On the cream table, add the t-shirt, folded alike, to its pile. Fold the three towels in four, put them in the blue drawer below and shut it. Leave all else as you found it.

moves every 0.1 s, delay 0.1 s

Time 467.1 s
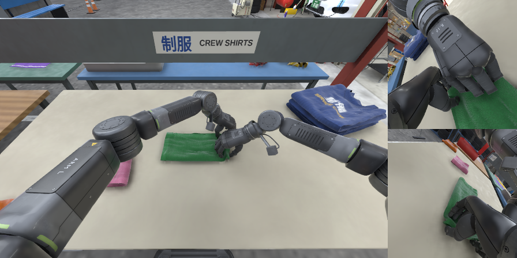C549 R532634332492600501400492501021t515527624i521563626m504563625r488564621l472563609e613577281 L533634356497600504400497500017t515472624i521440626m504438625r487438621l472437609e451576308 E500545

R497503499t500505500i500494500m500496500r500496500l500496500 L494503499t500496500i500507499m500505500r500505500l500504500
R497503499t500505500i500494500m500496501r500496500l500496500 L495503499t500497500i500506500m500505500r500505500l500504500
R497503499t500506500i500493500m500496501r500496500l500496500 L495503499t500496500i500506499m500506499r500505500l500504500
R497503499t500506499i500493499m500496500r500496500l500496500 L494503500t500496500i500507498m500506499r500505500l500504500
R497504499t500507500i500492499m500495500r500496500l500495500 L494504500t500495500m500506499r500505500l500504500
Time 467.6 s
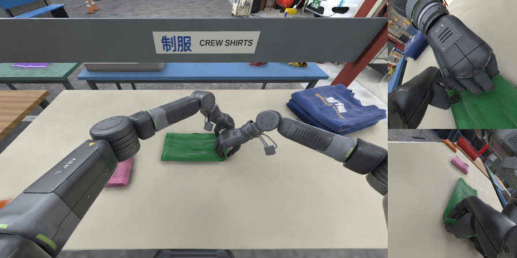C549 R531634332492600501400492501011t515532625i521557626m504558625r488559621l472557609e613577281 L532634356497600504400497500008t515467624i521446626m504444626r487444622l472443609e450576309 E500545

Rt501504499i500497499m500495500r500496500l500495500 Lt500499500i500503499m500506499r500505500l500505500
R499504499m500495500r500496500l500495500 Lm500507499r500505500l501505500
Rr500496500 L496504500i499503499m500507499r500504500l501505500
Rt502524493i499488496m500495498r500493500 Lt501489498i499507498m500504498
Rt505540483i498480491m500492495 Lt503472490i498516494m501508495
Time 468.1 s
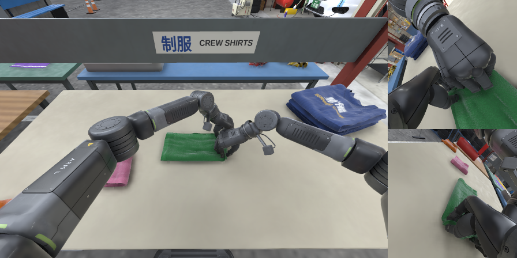C549 R530634332492600501400492501007t514530626i521551626m504553626r488552621l472550609e612577282 L531634356497600504400497500005t515467625i521446626m504448627r487452622l473450609e449576309 E500545

Rt507551472i497474486m501488493 Lt506458478i497525488m501512492
Ri497474486 Lt507454473i497528485m501515491
Li497528486
Lt506458475
hold
